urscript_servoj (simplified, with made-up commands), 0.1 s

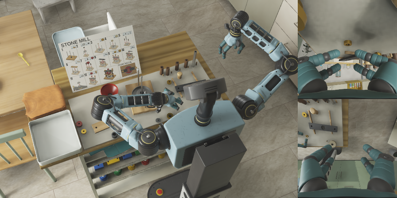R joints 147 70 -121 103 -67 108 -59, 406 -357 299, 0 0 -100, 1 -100 0, 72, tips 19 -44 131, 19 44 131, -19 44 131, -19 -44 131. L joints 91 33 -116 121 -136 28 135, 396 -63 39, 25 -66 -71, 93 35 0, 28, tips 18 22 109, 19 -22 109, -19 -22 109, -19 22 109. Torso joints 717. Base. Camera -529 487 1649, 51 -21 -83, -38 -92 1
right: servoj([2.5652, 1.2181, -2.1185, 1.8028, -1.1716, 1.8833, -1.0226])
right: rq_move(90)
right: set_thumb([0.019, -0.044, 0.131])
right: set_index([0.019, 0.044, 0.131])
right: set_middle([-0.019, 0.044, 0.131])
right: set_ring([-0.019, -0.044, 0.131])
left: servoj([1.5917, 0.5706, -2.0324, 2.1116, -2.3694, 0.4971, 2.3565])
left: rq_move(192)
left: set_thumb([0.018, 0.022, 0.109])
left: set_index([0.019, -0.022, 0.109])
left: set_middle([-0.019, -0.022, 0.109])
left: set_ring([-0.019, 0.022, 0.109])
set_torso([0.717])
set_base([0.000, 0.000, 0.0000])

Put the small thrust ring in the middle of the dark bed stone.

right: rq_move(89)
right: set_index([0.019, 0.045, 0.131])
left: servoj([1.5407, 0.5551, -2.0236, 2.0784, -2.4112, 0.4977, 2.3602])
left: rq_move(193)
left: set_thumb([0.018, 0.021, 0.109])
left: set_middle([-0.019, -0.021, 0.109])
set_base([0.000, 0.000, -0.0002])
